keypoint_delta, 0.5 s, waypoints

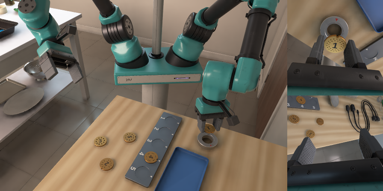R -234 388 568, 45 49 -75, -45 -60 -66, 94. L 222 565 528, 2 99 -14, -99 -1 -15, 44. Camera 637, 0 63 77, 100 0 0

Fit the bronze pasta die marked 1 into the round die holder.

R500500500 L504523492509500501489500499
